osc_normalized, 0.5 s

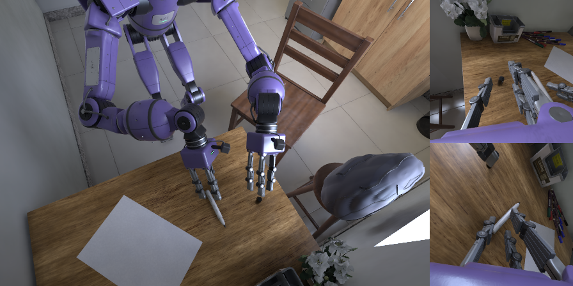R 776 -116 43, 65 -1 -76, 53 -72 45, 28. L 842 28 80, 72 -35 -60, -17 -93 34, 43. Camera 968 -247 776, -41 26 -88, 45 89 6

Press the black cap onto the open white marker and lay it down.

[0.006, -0.012, 0.097, 0.149, 0.292, -0.390, 0.51, 0.000, -0.001, 0.000, 0.000, 0.000, 0.000, 0.33]
